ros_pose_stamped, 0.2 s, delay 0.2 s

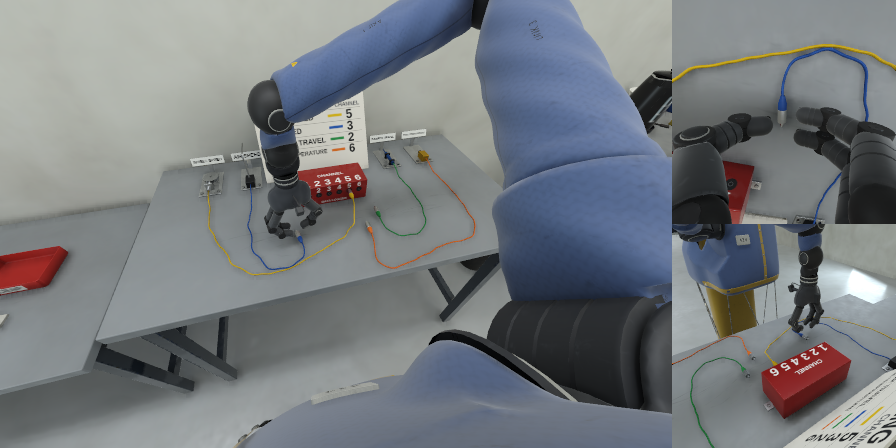R 603 -99 897, 0 -1 -100, -3 100 -1, 26, tips 0 -25 158, 15 23 160, -15 23 160. Camera 129 -34 1435, 62 -25 -74, -38 -93 0
pose: {position: {x: 0.6033, y: -0.0988, z: 0.8974}, orientation: {x: -0.014, y: 1.000, z: -0.004, w: 0.002}}
gripper: {position: 0.0256}
thumb: {thumb_x: 0.0000, thumb_y: -0.0249, thumb_z: 0.1581}
index: {index_x: 0.0152, index_y: 0.0231, index_z: 0.1602}
middle: {middle_x: -0.0152, middle_y: 0.0233, middle_z: 0.1599}

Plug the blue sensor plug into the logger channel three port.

pose: {position: {x: 0.5974, y: -0.0993, z: 0.8788}, orientation: {x: -0.023, y: 1.000, z: -0.003, w: 0.001}}
gripper: {position: 0.0255}
thumb: {thumb_x: 0.0000, thumb_y: -0.0248, thumb_z: 0.1581}
index: {index_x: 0.0152, index_y: 0.0232, index_z: 0.1596}
middle: {middle_x: -0.0152, middle_y: 0.0234, middle_z: 0.1599}
